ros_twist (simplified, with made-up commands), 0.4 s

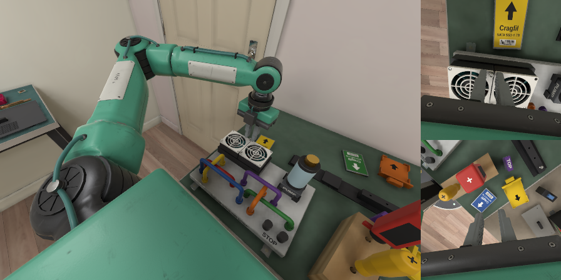R 409 -208 280, 0 0 -100, 88 -48 0, 25. L 491 214 100, 0 0 -100, -4 -100 0, 16. Base. Camera 114 55 471, 51 48 -71, 68 -73 0

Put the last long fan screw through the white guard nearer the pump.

right_twist: {linear: {x: 0.128, y: -0.042, z: -0.130}, angular: {x: 0.00, y: 0.00, z: 0.00}}
right_gripper: {position: 0.025}
left_twist: {linear: {x: 0.115, y: -0.002, z: 0.137}, angular: {x: 0.00, y: 0.00, z: 0.02}}
left_gripper: {position: 0.056}
cmd_vel: {linear: {x: 0.000, y: 0.000}, angular: {z: 0.000}}
